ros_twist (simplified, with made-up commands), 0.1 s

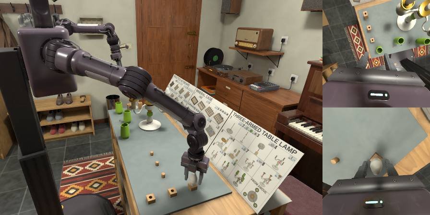R 470 -557 65, 0 0 -100, 53 -85 0, 52. L 530 360 370, 17 -11 -98, -53 -85 0, 46. Base. Camera -22 -1033 714, 50 76 -41, 84 -55 1

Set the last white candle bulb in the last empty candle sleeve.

right_twist: {linear: {x: 0.002, y: -0.008, z: 0.000}, angular: {x: 0.03, y: 0.01, z: 0.00}}
right_gripper: {position: 0.012}
left_twist: {linear: {x: 0.000, y: 0.000, z: 0.000}, angular: {x: 0.00, y: 0.00, z: 0.00}}
left_gripper: {position: 0.046}
cmd_vel: {linear: {x: 0.000, y: 0.000}, angular: {z: 0.00}}
